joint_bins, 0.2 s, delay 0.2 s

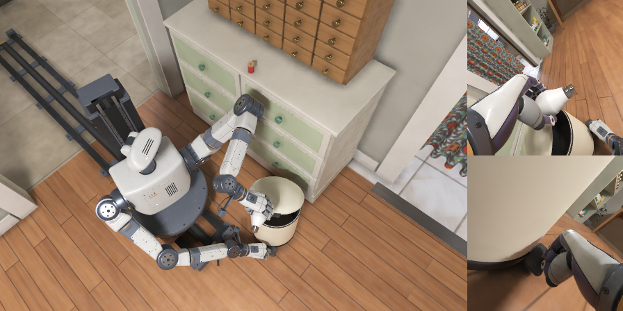R joints 49 -10 -95 51 14 -16 49, 503 277 45, 16 30 -94, 53 78 34, 0, tips 21 44 81, 18 45 123, 6 44 74, -10 40 66, -22 39 59. L joints -19 136 44 124 87 -83 99, 477 268 555, 15 12 -98, -80 -57 -19, 50, tips 16 -13 125, 21 -80 125, 4 -76 125, -12 -72 122, -28 -74 109. Torso joints 36. Base. Camera 847 -8 1836, -44 23 -86, 57 82 -7

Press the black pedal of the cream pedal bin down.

128 128 127 127 127 128 129 0 128 128 128 128 129 129 128 128 128 128 128 128 128 128 128 128 128 128 128 128 128 128 94 128 128 128 128 128 128 128 128 128 128 128 128 128 128 128 128 128 128 128
